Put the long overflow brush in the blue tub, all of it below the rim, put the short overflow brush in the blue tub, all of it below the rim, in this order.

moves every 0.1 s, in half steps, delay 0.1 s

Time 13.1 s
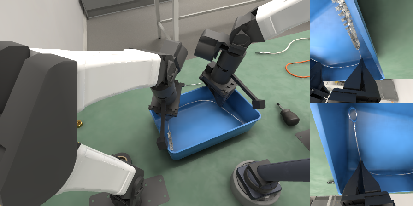C548 R547624354483598511421493439002 L501622341503594534403494523000

L489512506499494518500
L489514509501492523500
L488510510502492524500
L488502513505492521500
hold
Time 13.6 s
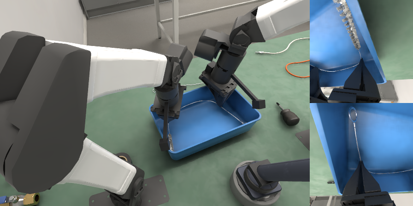C548 R547624354483598511421493439002 L501624340496594533404487523000

L488494510505492513500
hold
hold
hold
hold
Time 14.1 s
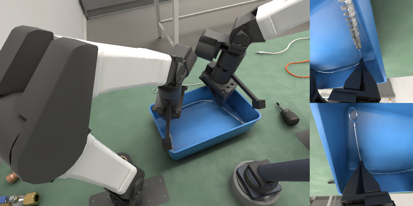C548 R548624354483598511421493439002 L500624342492593535404484521000

R507504510503506494516 L492496503500496506518
hold
hold
hold
hold
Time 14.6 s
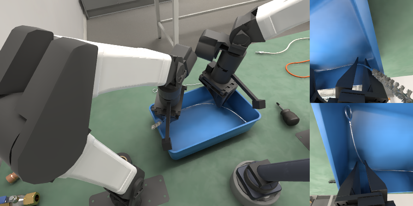C548 R548624354484598512421494439018 L499624342491593535404483520018

hold
hold
R502504507498494496500
R499506504496484496500
R495508506493472496500
R489510506491460495500
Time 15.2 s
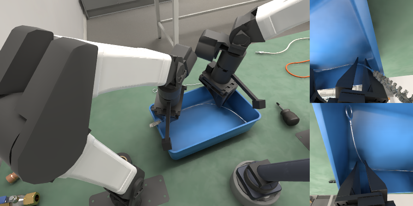C548 R548624354484598511422495437018 L499624342490593535404483520018

R485512508488452495500
R483512506488448495500
R486514503488452495500
R493514502488458495500
hold
